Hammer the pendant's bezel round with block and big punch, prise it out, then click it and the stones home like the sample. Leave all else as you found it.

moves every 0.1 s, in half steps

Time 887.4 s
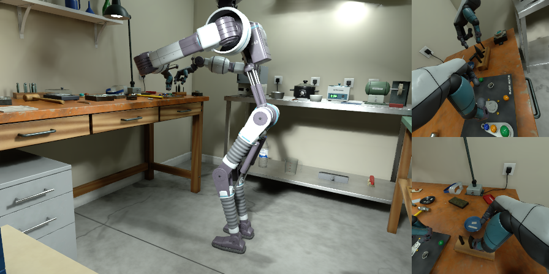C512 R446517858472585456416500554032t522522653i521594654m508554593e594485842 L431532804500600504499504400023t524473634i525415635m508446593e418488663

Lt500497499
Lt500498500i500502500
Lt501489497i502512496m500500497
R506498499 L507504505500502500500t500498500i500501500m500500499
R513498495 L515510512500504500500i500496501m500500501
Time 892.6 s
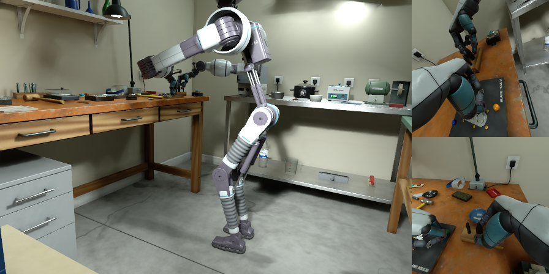C512 R449526850472585456416500554011t522536653i523581655m509554593e600485841 L438540809500600504494504400004t524461633i527428635m508445587e422493669

Rt500504500
Rt500504500i500501500 Lt500492497i501507497m500500498
Rt500504500
Rt499504500 Lt501491496i502508496m500500498
Rt500504500
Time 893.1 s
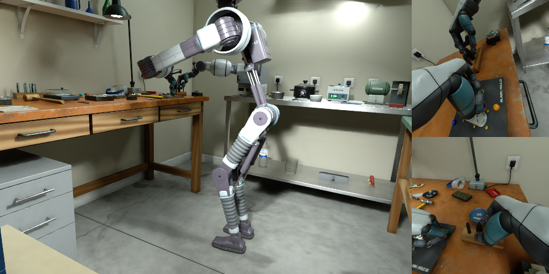C512 R449527850472585456416500554006t521542653i523582655m509554593e600485841 L438540809500600504494504400004t524461633i527428635m509445585e422493669

Rt500504500
Rt500504500 Lt501490496i501510495m500500499
Rt500508497i501489497m500500499 Lt501489495
Rt501517493i503478493m500499496
Rt503525489i505470489 Lt502488495i502511494m500500498
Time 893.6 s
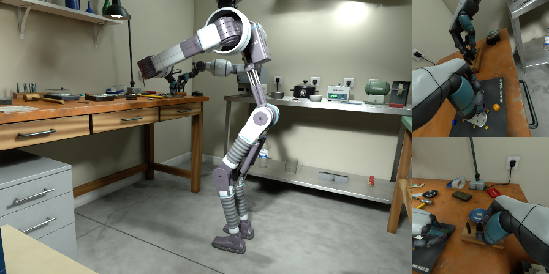C512 R449527850472585456416500554002t521545653i523580654m509554590e600485841 L438540809500600504494504400004t524461633i527428635m509445584e422493669

Ri505473491m500500496
Rm500500496 Lt502487494i502512494
Rm500500496
Rm500500496 Lt502486494i502513493m500499499
hold
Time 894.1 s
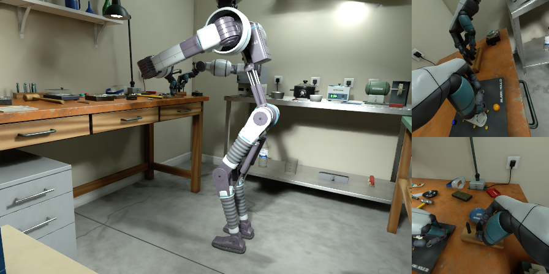C512 R449527850472585456416500554001t521546652i525580655m509554584e600485841 L438540809500600504494504400004t524461633i527428635m509445582e422493669

Ri503473490m500500496 Lt503485493i503514492m500499498
hold
Rt505524490m500501497 Lt502483493i503515492
hold
hold
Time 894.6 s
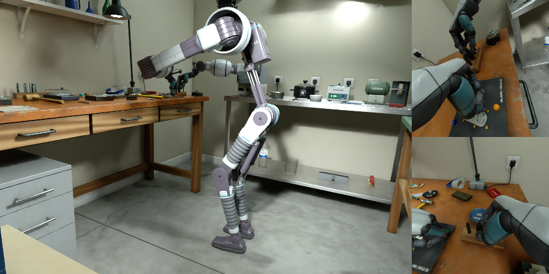C512 R449527850472585456416500554002t521546652i525580655m509555580e600485841 L438540809500600504494504400004t524460634i527427636m509444580e422493669

R500496500m500501499 L500498500
R500490500 L500494500t503483492i503516491m500500499
R500480500 L500484500
R500472500 L499474498
R500458500 L495466491
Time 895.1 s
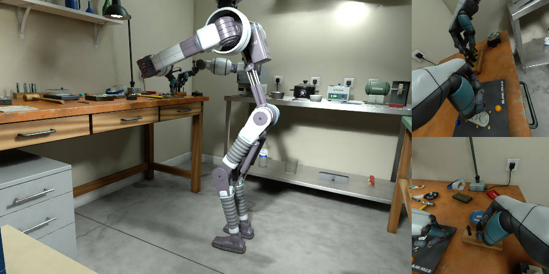C512 R449522850472585456416500554002t521545652i525580655m509556579e600483842 L438536809500600504494504400004t524460634i527427636m509444579e421492669

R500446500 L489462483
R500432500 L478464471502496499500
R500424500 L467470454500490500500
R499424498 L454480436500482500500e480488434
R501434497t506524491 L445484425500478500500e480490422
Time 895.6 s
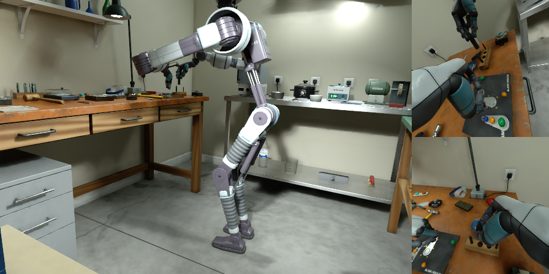C512 R449504850472585456416500554002t521545652i525580655m509556579e599477844 L429528797499600505504505400004t524460634i527427636m509444579e417488658

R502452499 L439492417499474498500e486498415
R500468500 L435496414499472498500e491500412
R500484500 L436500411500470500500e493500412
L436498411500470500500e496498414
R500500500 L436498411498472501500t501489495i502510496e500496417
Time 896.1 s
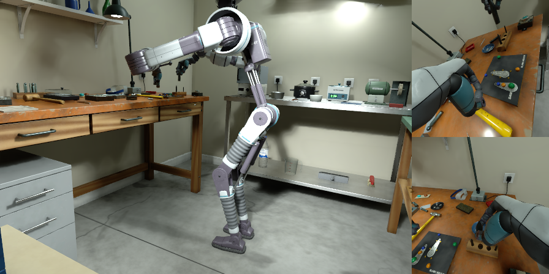C512 R449498850472585456416500554002t522545652i525580655m509556579e598475844 L412527773499600505531505405000t525452630i529436631m509444579e415488634

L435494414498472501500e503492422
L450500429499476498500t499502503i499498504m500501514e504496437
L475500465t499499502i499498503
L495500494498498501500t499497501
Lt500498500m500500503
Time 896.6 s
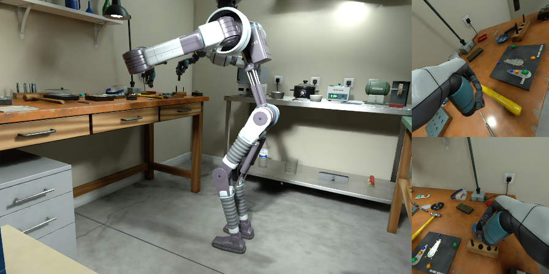C512 R449498850472585456416500554002t522545652i525580655m509556579e598475844 L403526761498600505543505410000t524451633i528434635m509445593e415487621

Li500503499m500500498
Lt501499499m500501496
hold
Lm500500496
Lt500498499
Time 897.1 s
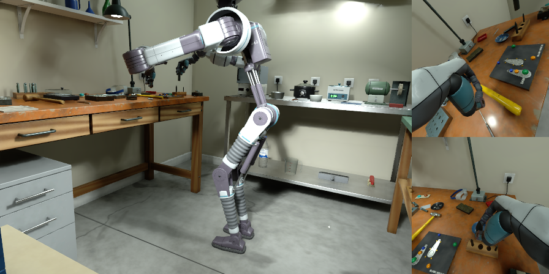C512 R449498850472585456416500554002t522545652i525580655m509556579e598475844 L403526761498600504543505410000t524452633i528436635m509446588e415487621

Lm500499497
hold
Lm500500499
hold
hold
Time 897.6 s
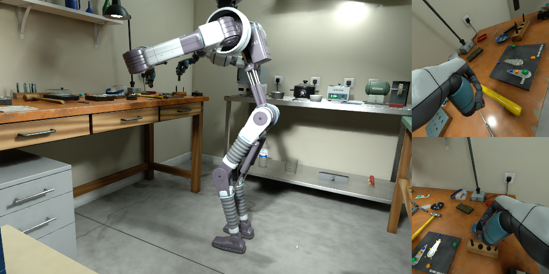C512 R449498850472585456416500554002t522545652i525580655m509556579e598475844 L403526761498600504543505410000t524452633i528436635m509445585e415487621

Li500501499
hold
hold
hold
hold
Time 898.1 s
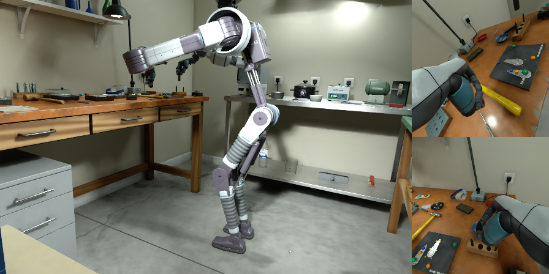C512 R449498850472585456416500554002t522545652i525580655m509556579e598475844 L403526761498600504543505410000t524452633i528435635m509445585e415487621

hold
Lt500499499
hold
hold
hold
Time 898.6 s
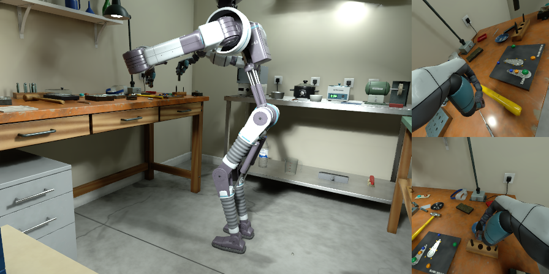C512 R449498850472585456416500554002t522545652i525580655m509556579e598475844 L403526761498600504543505410000t524452633i528435635m509445585e415487621

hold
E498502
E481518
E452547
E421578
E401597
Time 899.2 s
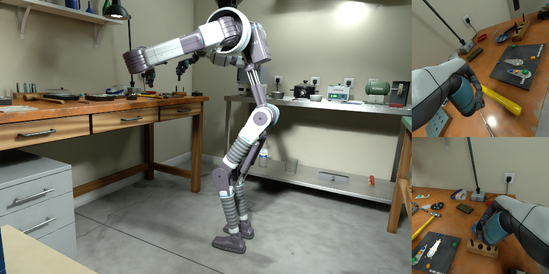C512 R449498850472585456416500554002t522545652i525580655m509556579e598475844 L403526761498600504543505410000t524452633i528435635m509445585e415487621

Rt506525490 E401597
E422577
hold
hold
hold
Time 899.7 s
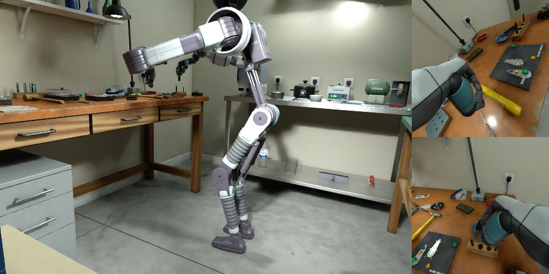C512 R449498850472585456416500554003t524545652i525580655m509556579e598475844 L403526761498600504543505410000t524452633i528435635m509445585e415487621

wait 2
Lt500498499
hold
L498500496i500501500
L492500486500496500500t500505500i499493500m500500502
L484500469500492500500t500513501i498484501m500500503
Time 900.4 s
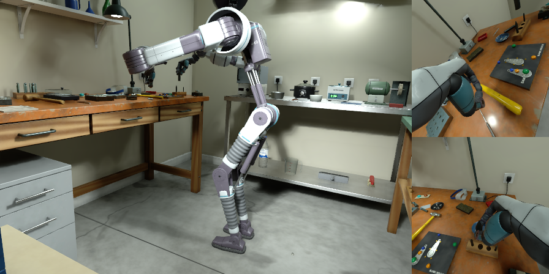C512 R449498850472585456416500554003t524545652i525580655m509556579e598475844 L403527760498600504544505410000t524453633i528434635m509445586e415487620

L475500449500488500500t501516502i498481500
L464498431500486500500m500500503
Rt503525490 L457498417500482500500t500505500m500500505e513488426
L453500408500480500500e516486421
L451502404500478500500e519486418
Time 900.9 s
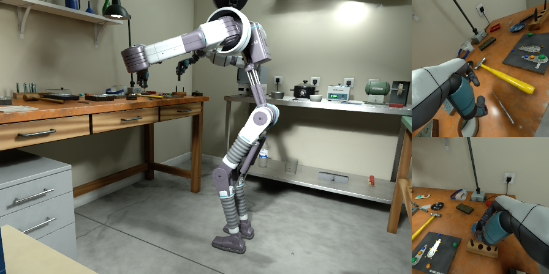C512 R449498850472585456416500554002t523545652i525580655m509556579e598475844 L393526740497600504557505418018t524468634i526415635m509446592e419485603

L451502404500478500500e522486422
L448498405500478500500t500500499e524484426
L450500406498478499500e524484430
L450500406498478499500e524482433
L450500406498480499500e526478434
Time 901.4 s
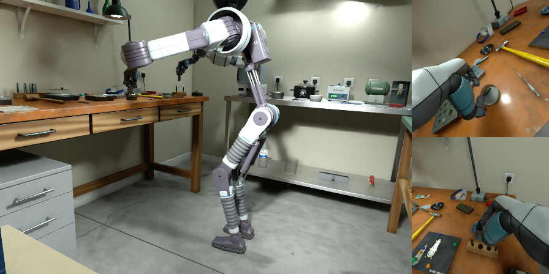C512 R449498850472585456416500554002t523545652i525580655m509556579e598475844 L379527714497600504572505431018t524468633i526415635m509445593e425481582

L451498404500478500500
L451500404500478500500
L451504407500480500500
L455504416499482502500
L464508431497484501500
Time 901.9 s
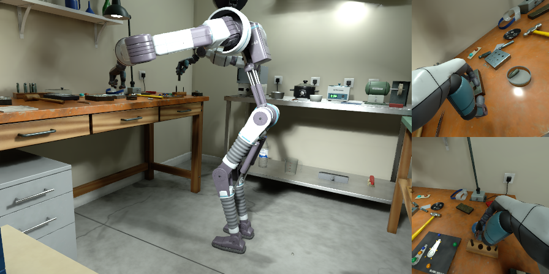C512 R449498850472585456416500554002t523545652i525580655m509556579e598475844 L366527689496600503584505446018t524468633i526415635m509445593e434476566

L474510451498488499500e514488478
L483510471500492500500e508490486
L491506485
L499506495
hold
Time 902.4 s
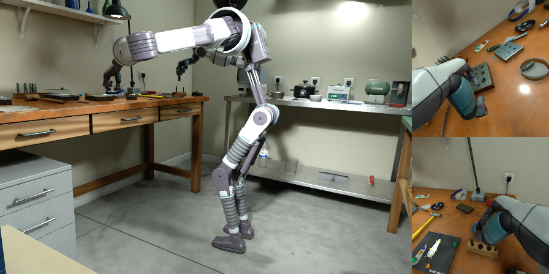C512 R449498850472585456416500554002t523545652i525580655m509556579e598475844 L362529681496600503587505452018t524468633i526415635m509445593e436475563

hold
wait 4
E505495
E526474
E557444
E586415
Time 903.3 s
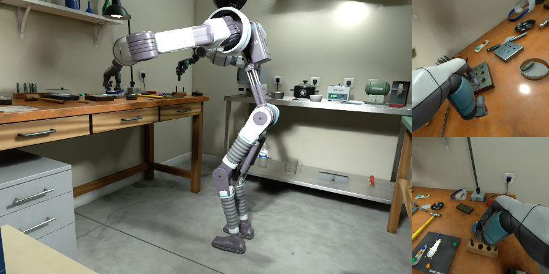C512 R449498850472585456416500554002t523545652i525580655m509556579e598475844 L362529681496600503587505452018t524468633i526415635m509445593e436475563

E601401
E595407
E569432
hold
Rt503524491
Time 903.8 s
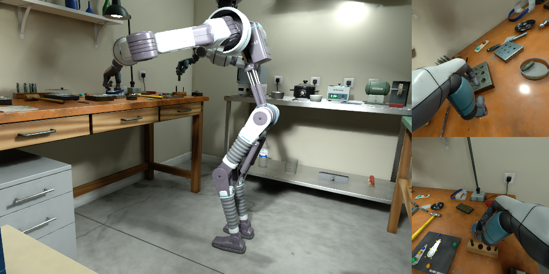C512 R449498850472585456416500554002t523545652i525580655m509556579e598475844 L362529681496600503587505452018t524468633i526415635m509445593e436475563

hold
hold
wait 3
E508501
E528503
E558506
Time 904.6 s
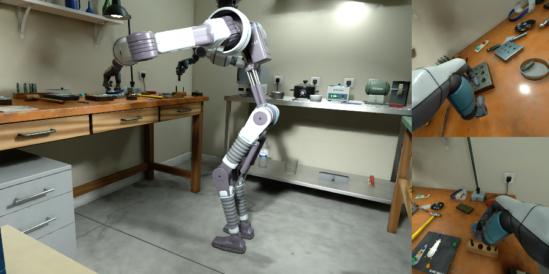C512 R449498850472585456416500554003t523545652i525580655m509556579e598475844 L362529681496600503587505452018t524468633i526415635m509445593e436475563

E591510
E620513
E640515
E652516
E653516
